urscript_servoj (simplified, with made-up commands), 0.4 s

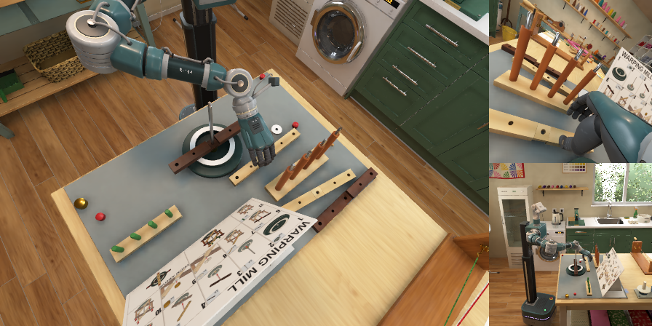R joints 90 37 -103 103 39 -58 83, 625 -41 88, 17 9 -98, 98 6 17, 41, tips 15 19 125, 21 74 126, 4 74 125, -13 75 122, -27 77 109. Torso joints 719. Base. Camera 882 -275 726, -35 24 -91, 40 91 9
servoj([1.5675, 0.6464, -1.8009, 1.7939, 0.6881, -1.0067, 1.4489])
rq_move(147)
set_thumb([0.015, 0.019, 0.125])
set_index([0.021, 0.074, 0.126])
set_middle([0.004, 0.074, 0.125])
set_ring([-0.013, 0.075, 0.122])
set_little([-0.027, 0.077, 0.109])
set_torso([0.719])
set_base([0.000, 0.000, 0.0000])

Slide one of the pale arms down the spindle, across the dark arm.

servoj([1.5781, 0.6595, -1.8707, 1.7445, 0.7637, -0.8224, 1.2057])
set_torso([0.718])
set_base([0.000, 0.000, -0.0001])
